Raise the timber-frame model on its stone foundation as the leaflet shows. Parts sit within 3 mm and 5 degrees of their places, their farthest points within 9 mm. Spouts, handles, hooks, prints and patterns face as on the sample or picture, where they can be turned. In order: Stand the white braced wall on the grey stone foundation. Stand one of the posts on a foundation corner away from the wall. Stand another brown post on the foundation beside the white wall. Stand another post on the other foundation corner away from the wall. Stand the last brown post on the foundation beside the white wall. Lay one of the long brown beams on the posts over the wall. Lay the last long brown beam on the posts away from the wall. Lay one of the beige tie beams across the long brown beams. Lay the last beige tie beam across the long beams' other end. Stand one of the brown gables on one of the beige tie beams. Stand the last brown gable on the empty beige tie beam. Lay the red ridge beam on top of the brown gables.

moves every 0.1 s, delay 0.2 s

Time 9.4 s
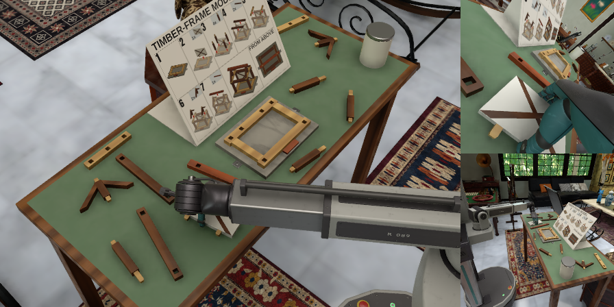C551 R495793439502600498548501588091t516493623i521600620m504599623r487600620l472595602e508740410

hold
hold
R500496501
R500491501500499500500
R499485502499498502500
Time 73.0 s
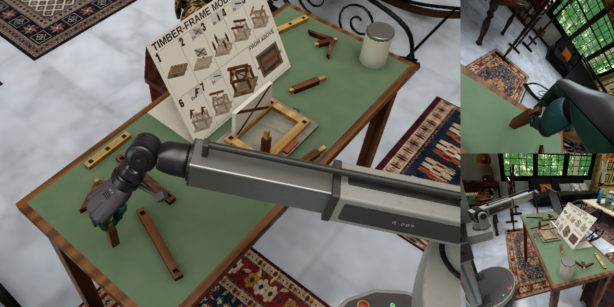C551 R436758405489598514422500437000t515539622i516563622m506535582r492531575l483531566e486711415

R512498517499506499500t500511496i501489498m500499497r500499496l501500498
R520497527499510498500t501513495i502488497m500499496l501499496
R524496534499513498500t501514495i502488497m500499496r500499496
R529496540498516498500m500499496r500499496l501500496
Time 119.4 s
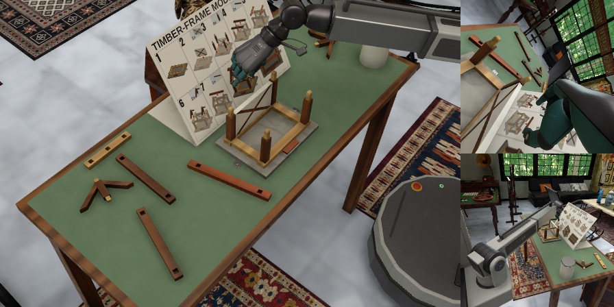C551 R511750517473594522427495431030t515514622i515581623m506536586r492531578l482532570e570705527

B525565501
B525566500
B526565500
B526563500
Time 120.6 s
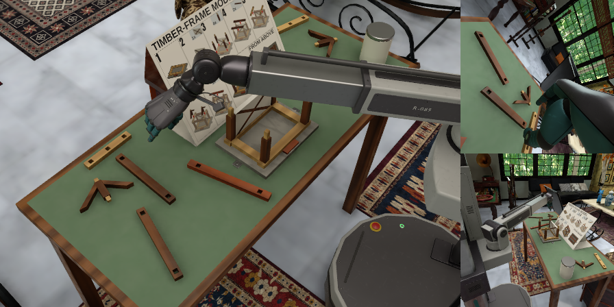C551 R460750469473594522428495431030t515514622i515581623m506536586r492531578l482532570e516706479

hold
hold
hold
hold
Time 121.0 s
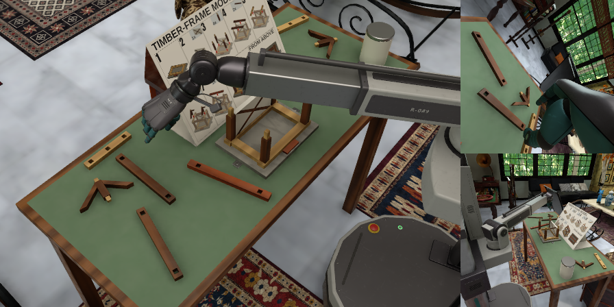C551 R459749469473594522428495431030t515514622i515581623m506536586r492531578l482532570e516706478

hold
hold
R493507500500499500500
R486516499500498499500
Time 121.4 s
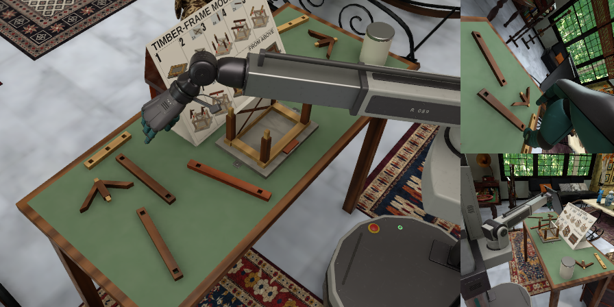C551 R459750468473594522428495431030t515514622i515581623m506536586r492531578l482532570e516706478

R481527498500497499500
R481534497500497499500
R482541496500497499500
R483543495500498498500
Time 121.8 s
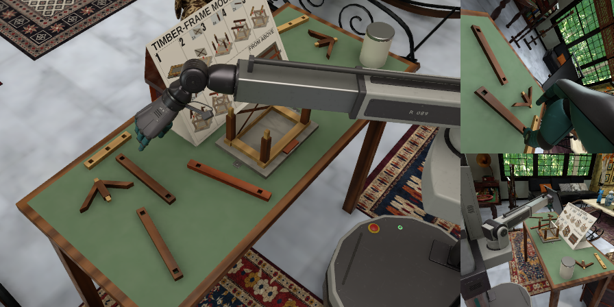C551 R452762467473594521430496428030t515514622i515581623m506536586r492531578l482532570e508714478

R486540496500498498500
R490532498500498498500
R494522500
R497512500500500499500
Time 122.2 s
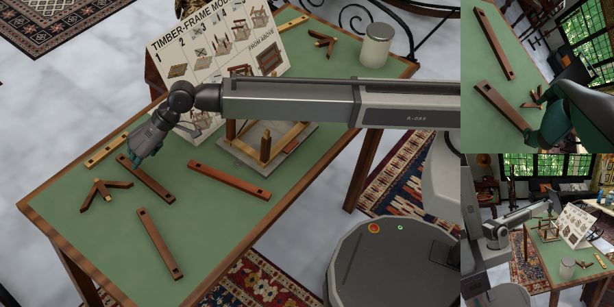C551 R446777465476595521433499426030t515514622i515581623m506536586r492531578l482532570e500728477

hold
R500501501
hold
hold
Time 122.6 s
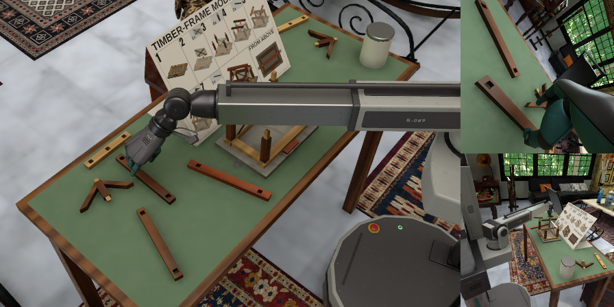C551 R446779465476595521432499426030t515514622i515581623m506536586r492531578l482532570e499731477

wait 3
R500499501
hold
R499499501
hold
hold
R501506501t500501500
R501512501t500504500i500496500
R501519500t500508500i500493500
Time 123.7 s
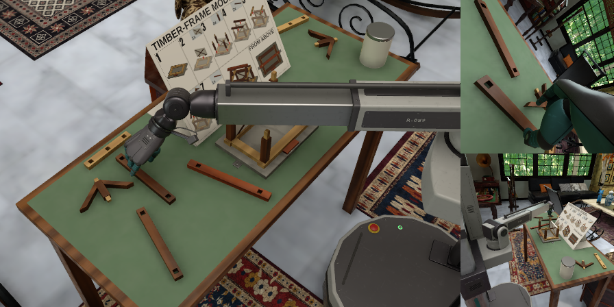C551 R445780465476595521432499426030t515514622i515581623m506536586r492531578l482532570e499731477

R501522500t500510500i500490500
R501520500i500491500
R501516501t500505500i500491499
R500511501t500504500i500493499
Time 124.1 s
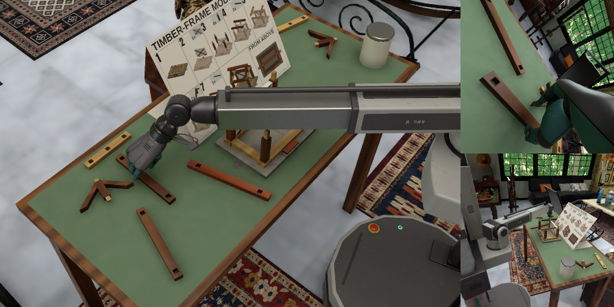C551 R446788465476595521432499426018t515522622i515573623m506536586r492531578l482532570e499738476

R500506501t500506500i500494499
Rt500508500i500499500
R501501501t500504500
Rt500501499i500502500
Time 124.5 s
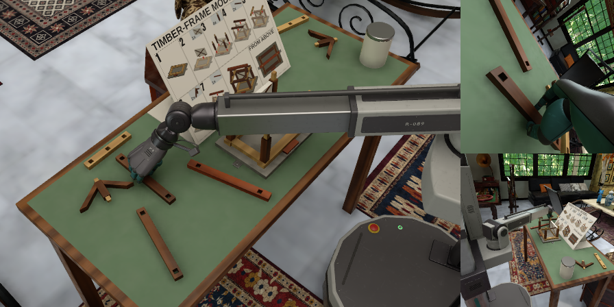C551 R446792465476595521432499426008t515528622i515565622m506536586r492531578l482532570e499741476

R500500501t501503498i501496499m500499498r500500498l501500499
Rt501508497i501490498m500498496r500499496l501499496
Rl502499496
Rt501508498m500498496r500499496l502499496
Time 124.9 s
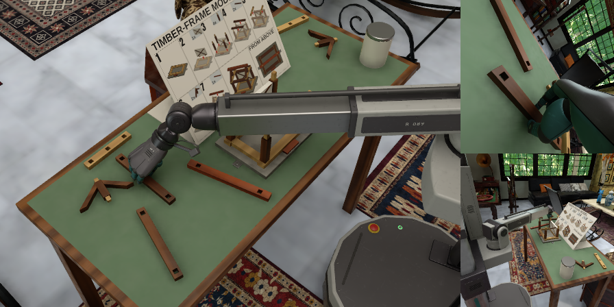C551 R446792465476595521432499426005t515530621i516565622m506536585r492531577l482532569e499741476

Rt501509497m500498496r500499496l502500496
Rm500499496r500499496l501499496
Ri501492498m500499496r500499496l501499496
R500499501m500499496r500499496l500499496
R500494501m500499496r500499496
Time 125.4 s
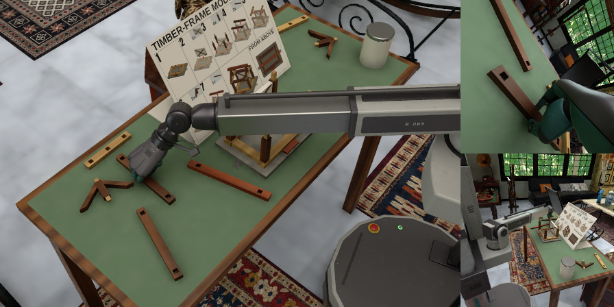C551 R446792465476595521432499426004t515531621i515565622m506533579r492529572l484530562e499741476

R501487501499500499500m500499496r500499496
R504477501500502499500t501508498m500499496r500499496l500501499
R507469502500505498500m500499496r500500496
R514462504500509497500
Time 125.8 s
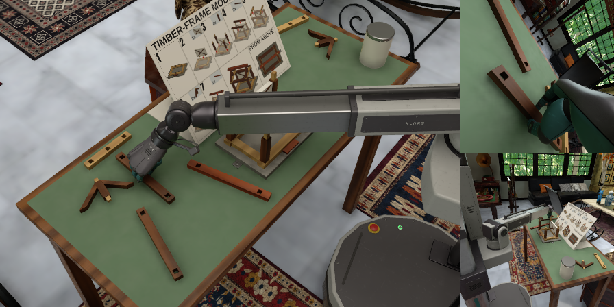C551 R446789465477595520432499427003t515531621i515565622m507533575r492528568l483530559e499737476

R520458507500512496500m500500497l500501499
R528459510501514496500
R533462513501516496500r500500497
R538465516501517497500
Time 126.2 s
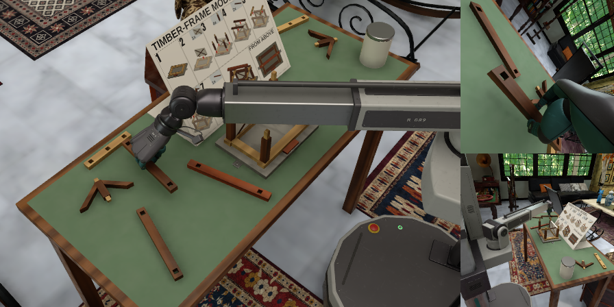C551 R455771467485596524421503439003t515530621i515565622m507532571r492528565l483531557e507722474

R542468518500518497500
R544473520500518497500
R544476522501519498500
R543479524501519498500
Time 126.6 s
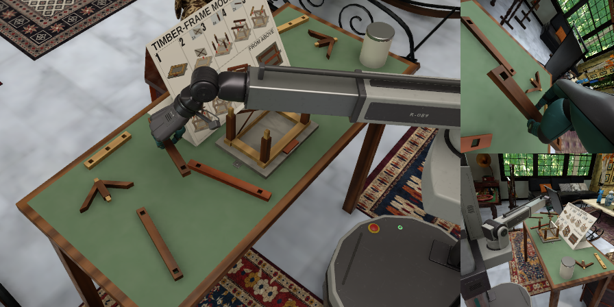C551 R469759473494596526410506457003t515530621i515565622m507532571r492528564l483531557e523710475

R543482525501519499500
R542484525501520499500
R541487525501520500500
R538488525501520500500
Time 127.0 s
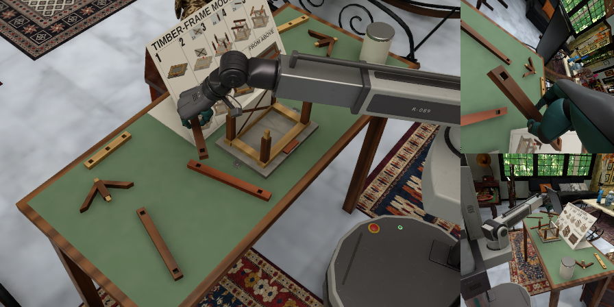C551 R490750483504596527401508487003t515530621i515565622m507532571r492528564l483531557e540703476

R536490525501519500500
R533492526501519501500
R531493526502519501500
R528494526502520501500
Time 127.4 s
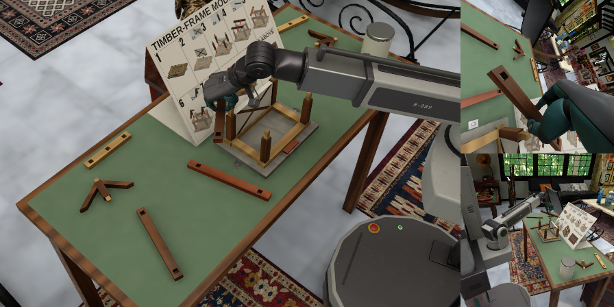C551 R504746492509596526401507511003t515530621i515565622m507532571r492528564l483531557e553700478

R526495525502520502500
R524497524502519502500
R522498524502518502500
R519499527502517502500
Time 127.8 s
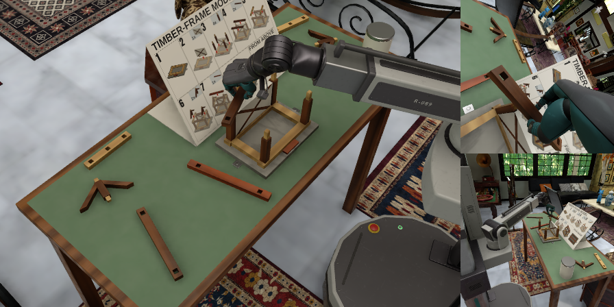C551 R516744501513596525408503538003t515530621i515565622m507532571r492528564l483531557e561700480

R518500530502516502500
R514501529502512501500
R511502526501509500500
R506503519501506499500
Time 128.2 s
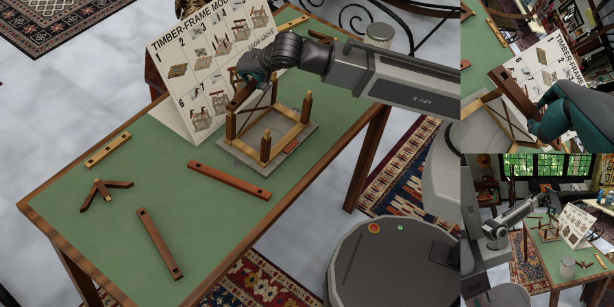C551 R524743512516596523419499559003t515530621i515565622m507532571r492528564l483531557e565701485

R502503512
R500502507500501499500
hold
R500500501
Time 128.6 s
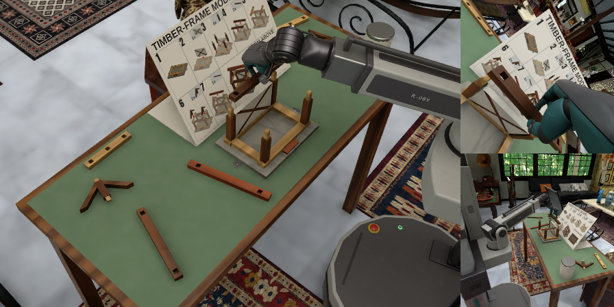C551 R527744519518596523424499565003t515530621i515565622m507532571r492528564l483531557e565701489

hold
B500501500
B503506500
B508513500
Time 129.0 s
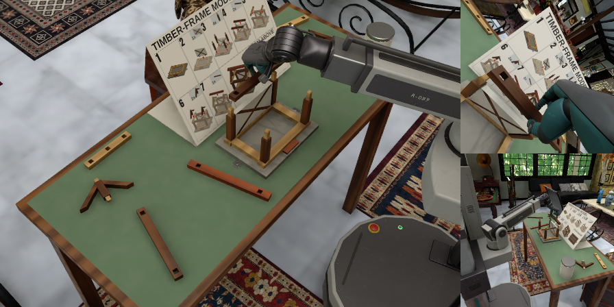C551 R527744519518596522424500565003t515530621i515565622m507532571r492528564l483531557e565701489

B509515500
Rt500508498i502491499
hold
hold
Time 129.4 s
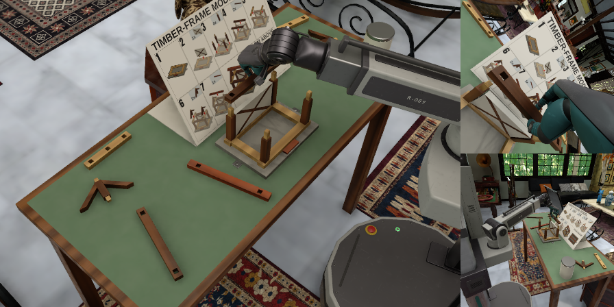C551 R522745515519596523424500565003t515530621i516565622m507532570r492528564l483531557e561701485

Rt500511497i501488497
Rt501513497i501488497
hold
hold
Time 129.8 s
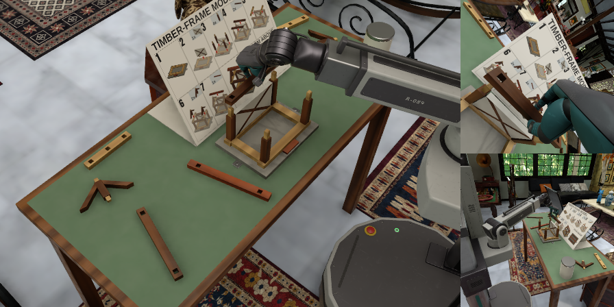C551 R523744516518596522424499565003t514530622i516564623m507532570r492528564l483531557e561701486

R499505501501500499500
R499509502
R499510501
R499508500
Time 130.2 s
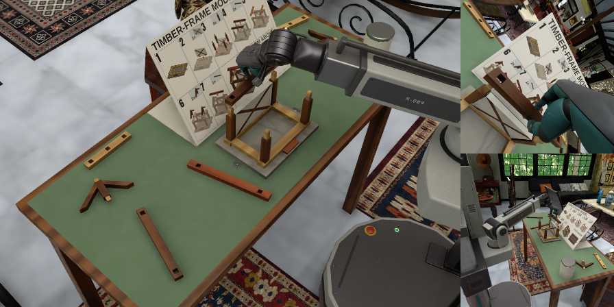C551 R523746517519595523424499565003t514530622i516564622m507532570r492528564l483531557e560703486

R499506500
R499504500
hold
hold
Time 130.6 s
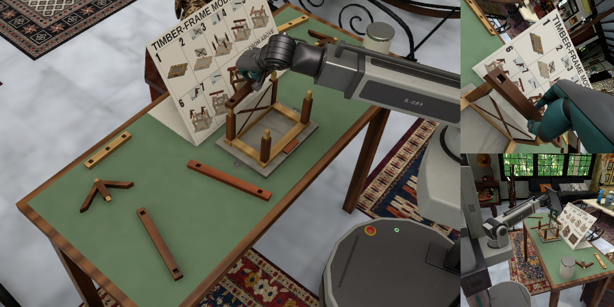C551 R523748517519595523424499565003t514530622i516564622m507532570r492528564l483531557e561705486

hold
hold
Rt503513496
hold
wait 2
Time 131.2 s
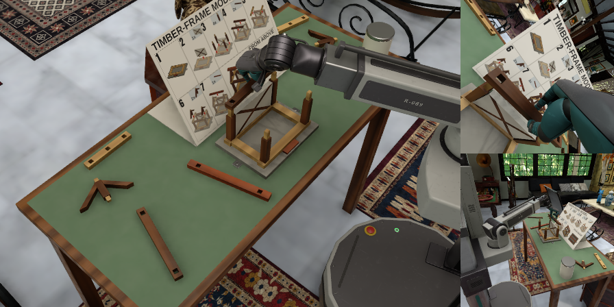C551 R523749517519595523424500565003t515530622i516564622m507532570r492528564l483531557e561705486

hold
R498502500
hold
hold
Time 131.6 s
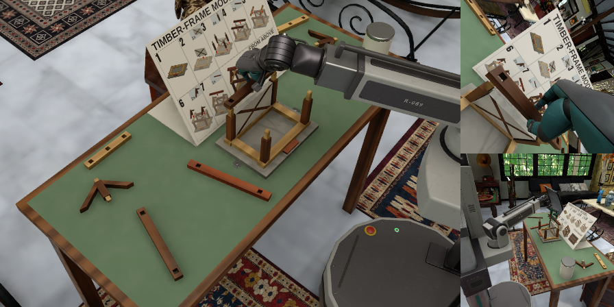C551 R523749517519595523424500565003t516530622i516564622m507532570r492528564l483531557e560705485

hold
R499503500500501499500
R499505500
R498506500500501498500
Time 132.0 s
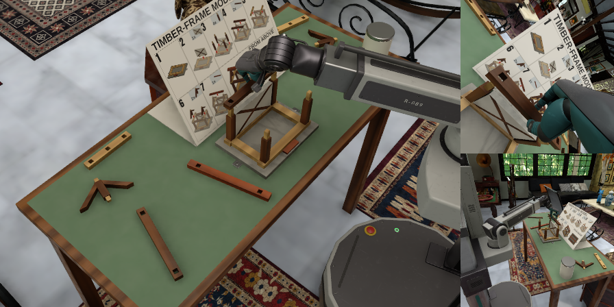C551 R523750516520595523424500565003t516530622i516564622m507532570r492528564l483531557e560706485

R499505500
R499505500
R499505500
R499506500
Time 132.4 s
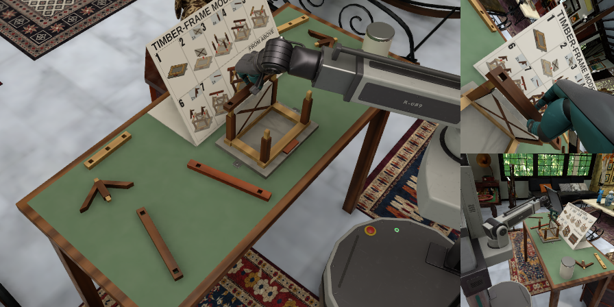C551 R523752516521595523425501566003t516530622i516564622m507532570r492528564l483531557e559707485

R499506500
hold
hold
hold
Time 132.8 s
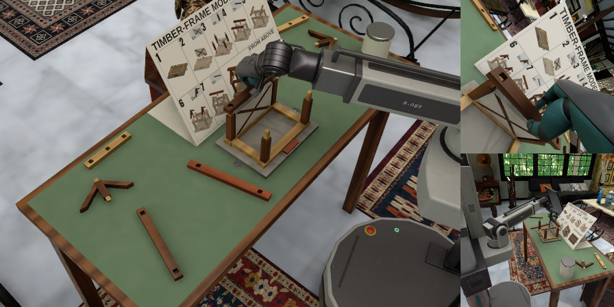C551 R523753516521595523425501566003t515530622i516564622m507532570r492528564l483531557e559709485

R499503500t503525490i503477493m500501502r499501500l501500502
R499506500t505538480i507462483l501500503
R499509500t507545473i510455476m500500501l501500502
R499509500i510455475m500500499r500500498l501500500
R499507500t507544473i510455475
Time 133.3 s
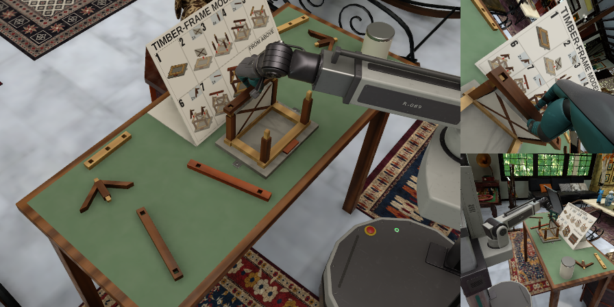C551 R523755516521595523425501566002t515531622i516563622m507533572r492529565l483531558e559711485

R499505500500500499500
R499504501m500500499
hold
hold
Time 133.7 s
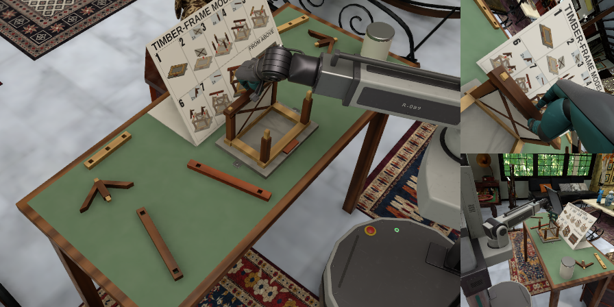C551 R523757516522595523425502566001t515532622i515564622m507533571r492529564l483531557e559712485

hold
R500504501
R500507501501500501500
R501509502
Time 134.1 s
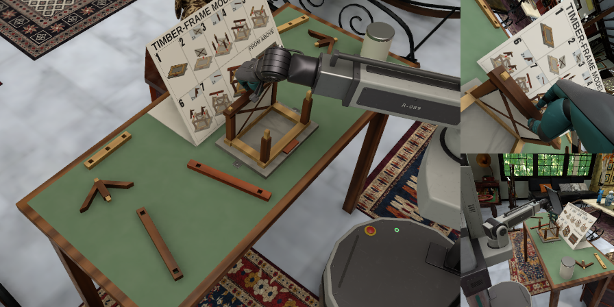C551 R523758516522595523425502566001t515533622i515564622m507533571r492529564l483531557e559712485

R501509502501500501500
R501508502
R501509502
Rt507541475i510452474
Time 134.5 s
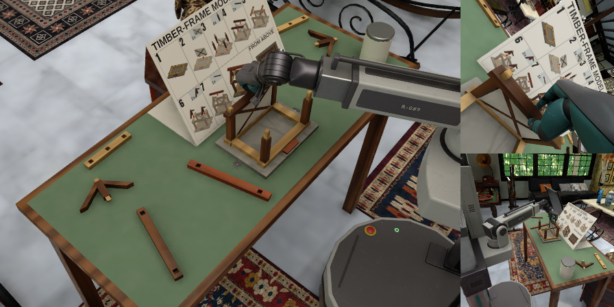C551 R523760516520595525424499565000t515533621i515565623m507533571r492529564l483531557e560714485

Rt508542473i510453475
R500507502
R499506501
R498504500
R498502499
hold
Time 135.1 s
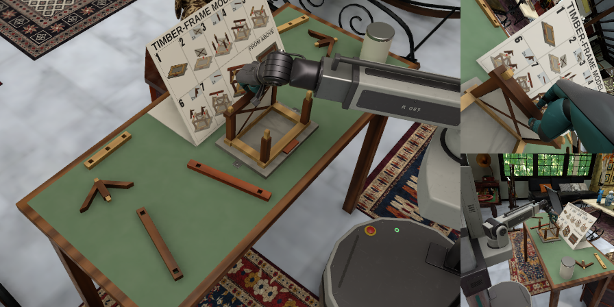C551 R523760516520595525425499566000t514534621i515565623m507533571r492529564l483531557e560715485

hold
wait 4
R500502499
hold
R500502498
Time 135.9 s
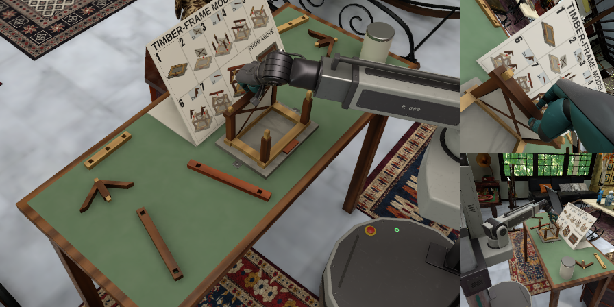C551 R523760516520595525425499566000t514534621i515566623m507533571r492529564l483531557e560714484

hold
hold
hold
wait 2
R499503499t503523490i504473492r500500499
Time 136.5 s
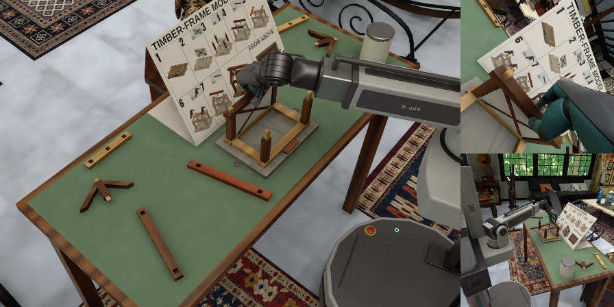C551 R523760516520595525425499566000t514534621i515566623m507533571r492529564l483531557e561714484

Rt500501500i500501500r500500499l500500499
Rt500499500r499500500l499500500
Rr499500500l500500501
R499501500i500499500r500500501l501500501
Rt501499500i501500500r501500500l501500500
R499499500t501495500i500504500m500500501r500500501l501500501
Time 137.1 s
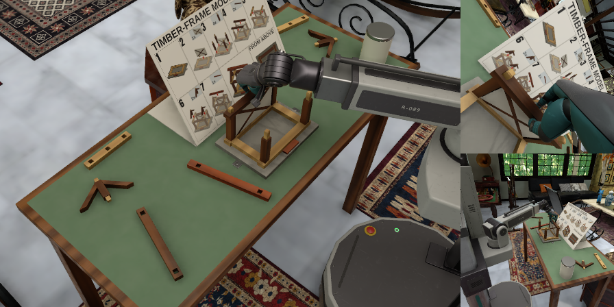C551 R523760516521595524424500566004t514532621i515569623m507533570r492529565l483531557e561715484

R499498500t501487500i500509500m500502505r500500504l500501504
R498495500t501486500i500513499m500501510r499502509l500501506
R497491498500499500500t500486501i500512500m500500509l500501510
R493487493499497500500m499502509r499501506l500500506
